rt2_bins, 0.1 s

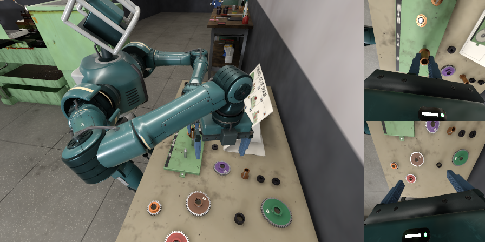R 491 -300 296, 0 -1 -100, 96 27 -1, 110. L 378 -45 115, 0 0 -100, 100 1 0, 20. Base. Camera 464 -624 687, -17 73 -66, 98 20 -3

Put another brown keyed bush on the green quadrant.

0 128 128 128 128 128 128 0 127 128 123 128 128 128 255 128 128 128
